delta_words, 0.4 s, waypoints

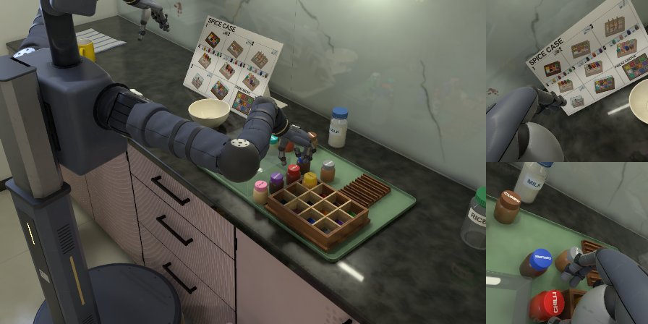R 153 868 1264, 0 100 0, 96 0 29, 48, tips 15 15 124, 24 78 125, 6 78 125, -10 41 65, -22 39 59. L -302 626 1673, 0 100 0, -64 0 -77, 96, tips 15 12 123, 21 -106 124, 4 -106 125, -13 -107 122, -28 -104 102. Base. Camera 960, 0 57 82, 100 0 0

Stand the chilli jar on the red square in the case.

R down 7 near 1 tipaway 0 close 9t500505500i500495500m500495500r500499501l500500501 L right 0 B500500500
